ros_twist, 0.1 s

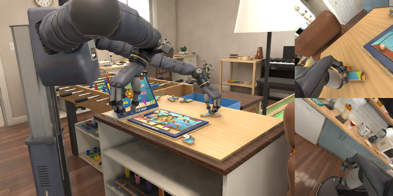R 266 -295 254, 0 0 -100, -81 -59 0, 19, tips 15 30 124, 24 64 125, 6 64 126, -10 41 66, -22 39 59. L 663 299 39, 0 0 -100, -65 76 0, 4, tips 15 -36 125, 24 -56 125, 6 -54 125, -10 -40 66, -22 -39 59. Base. Camera 328 -1005 473, 0 97 -25, 100 -1 -5

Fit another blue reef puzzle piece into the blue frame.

right_twist: {linear: {x: 0.000, y: 0.000, z: 0.000}, angular: {x: 0.00, y: 0.00, z: 0.00}}
right_gripper: {position: 0.019}
right_thumb: {thumb_x: 0.000, thumb_y: 0.000, thumb_z: 0.000}
right_index: {index_x: 0.000, index_y: 0.000, index_z: 0.000}
right_middle: {middle_x: 0.000, middle_y: 0.000, middle_z: 0.000}
right_ring: {ring_x: 0.000, ring_y: 0.000, ring_z: 0.000}
right_little: {little_x: 0.000, little_y: 0.000, little_z: 0.000}
left_twist: {linear: {x: -0.003, y: 0.002, z: 0.113}, angular: {x: 0.00, y: 0.00, z: 0.00}}
left_gripper: {position: 0.000}
left_thumb: {thumb_x: 0.000, thumb_y: 0.000, thumb_z: 0.000}
left_index: {index_x: -0.003, index_y: 0.006, index_z: 0.010}
left_middle: {middle_x: 0.000, middle_y: 0.000, middle_z: 0.000}
left_ring: {ring_x: 0.000, ring_y: 0.000, ring_z: -0.009}
left_little: {little_x: 0.000, little_y: 0.000, little_z: 0.000}
cmd_vel: {linear: {x: 0.000, y: 0.000}, angular: {z: 0.00}}
